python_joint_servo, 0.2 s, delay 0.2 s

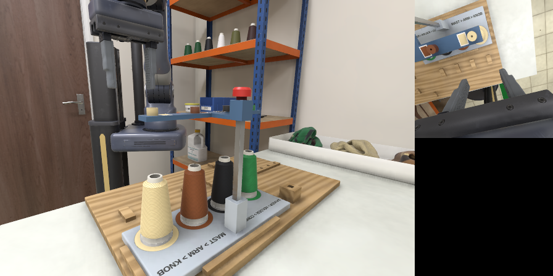R joints 90 40 57 0 83 -33, 63 -542 306, 1 0 -100, -83 -55 0, 60. Torso joints 546. Base. Camera 150 -935 284, 13 97 -21, 99 -13 2
arm.servo_j([1.567, 0.696, 0.994, 0.006, 1.449, -0.581])
arm.gripper.move(0.060)
torso.move(0.546)
base.move(0.000, 0.000, 0.000)

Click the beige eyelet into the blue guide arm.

arm.servo_j([1.622, 0.575, 1.179, 0.005, 1.389, -0.636])
